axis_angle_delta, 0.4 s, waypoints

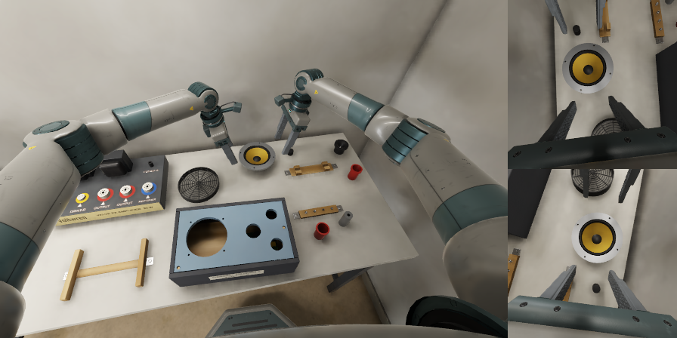R 731 -187 103, -3 24 -97, 99 14 0, 78. L 704 11 103, 4 -24 -97, -99 -14 0, 78. Base. Camera 133 -9 724, 61 -7 -79, -11 -99 0

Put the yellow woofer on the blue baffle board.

right position: 0.0 0.6 -1.3; rotation: 0.22 -0.20 -0.96 0.9
left position: 0.2 -0.7 -1.4; rotation: -0.14 0.72 0.68 0.3
base: -0.1 0.0 0.0
